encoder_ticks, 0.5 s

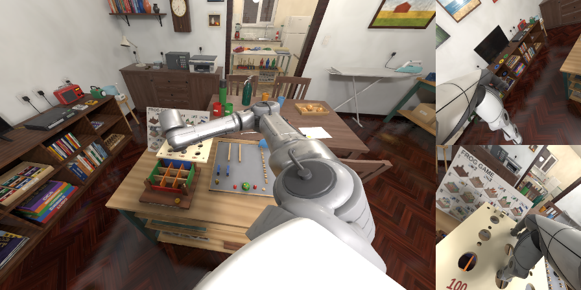R joints 56 59 -65 120 44 -107 120, 619 -301 233, 0 0 -100, 60 -80 0, 49, tips 11 5 134, 16 95 136, 7 47 71, -11 38 69. L joints 119 129 -87 133 -86 84 -137, 353 419 492, -1 0 -100, -97 -26 1, 104, tips 9 10 133, 25 -112 135, 6 -113 135, -11 -113 131. Torso joints 793. Base. Head -42 42. Camera 116 -55 718, 55 -50 -67, -67 -74 0
2691,2722,1312,3416,2545,828,3415,49,11,5,134,16,95,136,7,47,71,-11,38,69,3404,3511,1058,3556,1074,3009,487,104,9,10,133,25,-112,135,6,-113,135,-11,-113,131,793,0,0,2048,1570,2527

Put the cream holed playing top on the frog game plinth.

2763,2588,1171,3323,2547,858,3528,35,13,33,132,18,70,134,7,47,71,-11,39,68,3405,3513,1058,3557,1076,3009,486,104,9,10,133,25,-112,135,6,-113,135,-11,-113,131,793,0,0,2048,1570,2527
